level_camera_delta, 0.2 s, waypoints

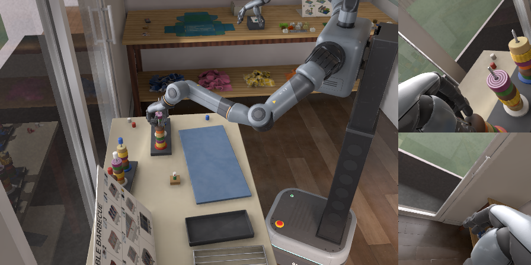R 256 728 1924, 0 100 0, -89 0 46, 96, tips 17 -13 122, 29 106 123, 6 107 125, -18 107 121. L -188 973 1382, -2 100 0, 93 1 -36, 13, tips 16 -31 123, 25 -61 124, 6 -60 123, -13 -40 66. Base. Camera 1121, -1 60 80, 100 1 0

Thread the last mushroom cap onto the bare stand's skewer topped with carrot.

R498501500500500500500 L502509499500500498498t501496500i500501500m500499502r500500500 B500500500
